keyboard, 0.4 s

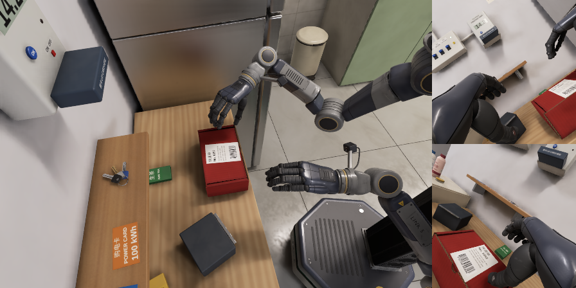R -2 604 509, -32 82 -47, -62 -55 -55, 76, tips 15 1 124, 21 92 125, 4 92 125, -12 92 121, -27 90 109. L 131 604 299, -77 64 7, 64 77 -4, 70, tips 15 -4 124, 21 -89 126, 4 -89 125, -12 -89 121, -28 -91 108. Base. Camera 768, -5 81 58, 100 7 0

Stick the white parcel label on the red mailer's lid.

R> d1 r20 w50 i3 e4 j1 x1
